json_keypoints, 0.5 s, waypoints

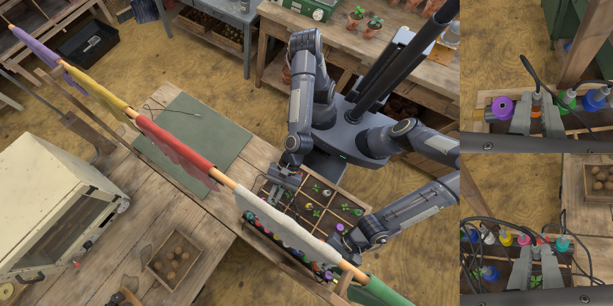R 613 -118 239, 75 13 -65, 17 -99 0, 11. L 689 145 147, 74 -15 -66, -20 -98 0, 11. Base. Camera 787 -132 1018, -28 -26 -92, -58 81 -5
{"right": {"points": [523.0, -133.7, 316.6, 610.4, -103.1, 238.8, 615.5, -133.4, 238.7]}, "left": {"points": [600.9, 162.1, 226.3, 686.5, 129.5, 147.2, 692.5, 159.6, 147.2]}, "base": [0.0, 0.0, 0.000]}

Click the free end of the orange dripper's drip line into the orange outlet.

{"right": {"points": [524.0, -133.8, 316.1, 612.3, -108.4, 238.2, 615.6, -128.2, 238.1]}, "left": {"points": [603.3, 161.1, 209.1, 688.3, 133.9, 128.3, 692.2, 153.8, 128.3]}}
